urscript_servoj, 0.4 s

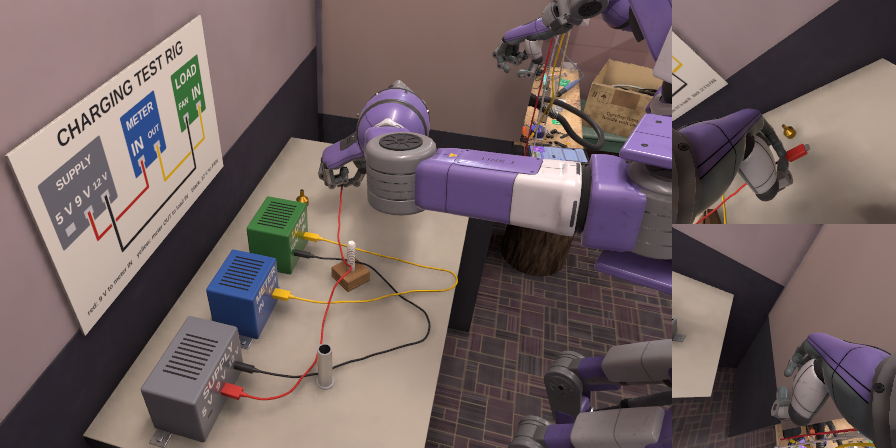R joints 153 88 -111 130 69 -75 54, 451 -336 193, 0 0 -100, 99 -17 0, 9, tips 18 30 106, 18 64 108, 6 43 74, -10 40 66. L joints 114 18 -96 82 49 -89 105, 620 67 51, 0 -1 -100, -80 -60 0, 0, tips 17 -38 106, 19 -53 108, 7 -44 67, -10 -41 60. Torso joints 370. Base. Camera 69 830 732, 46 -62 -64, -80 -60 0
servoj([2.6760, 1.5328, -1.9437, 2.2663, 1.1983, -1.3094, 0.9433]) # right
rq_move(232) # right
set_thumb([0.018, 0.030, 0.106]) # right
set_index([0.018, 0.064, 0.108]) # right
set_middle([0.006, 0.043, 0.074]) # right
set_ring([-0.010, 0.040, 0.066]) # right
servoj([1.9933, 0.3167, -1.6825, 1.4362, 0.8515, -1.5606, 1.8382]) # left
rq_move(255) # left
set_thumb([0.017, -0.038, 0.106]) # left
set_index([0.019, -0.053, 0.108]) # left
set_middle([0.007, -0.044, 0.067]) # left
set_ring([-0.010, -0.041, 0.060]) # left
set_torso([0.370])
set_base([0.000, 0.000, 0.0000])

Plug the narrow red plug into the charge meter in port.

servoj([2.6809, 1.5318, -1.9391, 2.2657, 1.2035, -1.3150, 0.9416]) # right
set_index([0.017, 0.064, 0.108]) # right
set_middle([0.006, 0.044, 0.074]) # right
set_ring([-0.010, 0.040, 0.065]) # right
servoj([2.1448, 0.4370, -1.6165, 1.5727, 0.9891, -1.7259, 1.8414]) # left
rq_move(254) # left
set_thumb([0.017, -0.041, 0.104]) # left
set_index([0.020, -0.049, 0.105]) # left
set_middle([0.006, -0.044, 0.067]) # left
set_torso([0.368])
set_base([0.000, 0.000, -0.0001])
